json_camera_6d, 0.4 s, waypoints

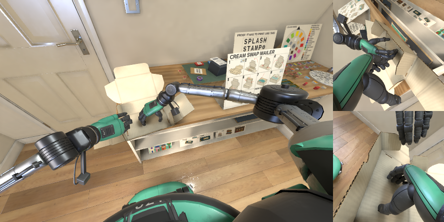R -75 56 585, -3 63 78, -97 16 -17, 67, tips 13 6 125, 21 89 125, 4 88 125, -12 90 122, -27 91 109. L -214 60 464, -37 -11 92, -92 18 -35, 80, tips 15 0 125, 21 -94 125, 4 -94 126, -13 -95 121, -28 -96 107. Base. Head -14 45. Camera 1308, 3 -63 -77
{"right": {"position": [-0.075, 0.056, 0.585], "rotation": [0.227, 0.763, -0.606, -0.973, 0.158, -0.166], "gripper": 0.067, "thumb": [0.013, 0.006, 0.125], "index": [0.021, 0.089, 0.125], "middle": [0.004, 0.088, 0.125], "ring": [-0.012, 0.090, 0.122], "little": [-0.027, 0.091, 0.109]}, "left": {"position": [-0.214, 0.060, 0.464], "rotation": [0.126, 0.977, 0.170, -0.919, 0.180, -0.352], "gripper": 0.080, "thumb": [0.015, 0.000, 0.125], "index": [0.021, -0.094, 0.125], "middle": [0.004, -0.094, 0.126], "ring": [-0.013, -0.095, 0.121], "little": [-0.028, -0.096, 0.107]}, "base": [0.000, 0.000, 0.000], "head": [-0.247, 0.784]}

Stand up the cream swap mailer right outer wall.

{"right": {"position": [-0.072, 0.064, 0.593], "rotation": [0.226, 0.756, -0.615, -0.974, 0.160, -0.162], "gripper": 0.078, "thumb": [0.017, 0.000, 0.124], "index": [0.021, 0.089, 0.125], "middle": [0.003, 0.097, 0.126], "ring": [-0.012, 0.091, 0.122], "little": [-0.027, 0.091, 0.109]}, "left": {"position": [-0.209, 0.081, 0.514], "rotation": [0.123, 0.970, 0.210, -0.926, 0.188, -0.327], "gripper": 0.080, "thumb": [0.015, 0.001, 0.125], "index": [0.021, -0.094, 0.125], "middle": [0.004, -0.095, 0.126], "ring": [-0.013, -0.095, 0.121], "little": [-0.028, -0.096, 0.107]}, "base": [0.000, 0.000, 0.000], "head": [-0.248, 0.784]}
